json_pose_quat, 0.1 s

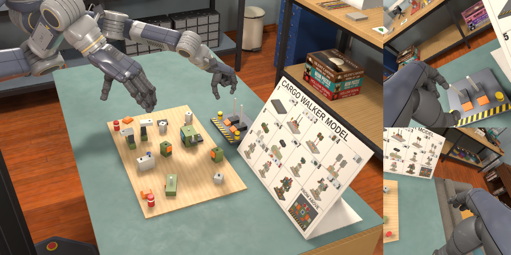R 483 -61 411, 0 0 -100, 100 0 0, 96, tips 15 -12 123, 21 106 124, 4 106 125, -13 107 122, -28 104 102. L 628 431 159, 10 -4 -99, -72 -69 -5, 27, tips 15 -18 124, 15 -76 125, 7 -44 74, -10 -41 65, -22 -40 59. Base. Camera 828 -809 914, -20 78 -59, 97 25 -1
{"right": {"position": [0.483, -0.061, 0.411], "rotation": [0.000, 0.707, 0.707, -0.002], "gripper": 0.096, "thumb": [0.015, -0.012, 0.123], "index": [0.021, 0.106, 0.124], "middle": [0.004, 0.106, 0.125], "ring": [-0.013, 0.107, 0.122], "little": [-0.028, 0.104, 0.102]}, "left": {"position": [0.628, 0.431, 0.159], "rotation": [0.002, -0.918, 0.392, -0.056], "gripper": 0.027, "thumb": [0.015, -0.018, 0.124], "index": [0.015, -0.076, 0.125], "middle": [0.007, -0.044, 0.074], "ring": [-0.010, -0.041, 0.065], "little": [-0.022, -0.040, 0.059]}, "base": [0.000, 0.000, 0.000]}

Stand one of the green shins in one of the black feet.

{"left": {"position": [0.594, 0.388, 0.143], "rotation": [0.036, -0.927, 0.370, 0.043], "ring": [-0.010, -0.040, 0.065], "little": [-0.021, -0.039, 0.059]}}
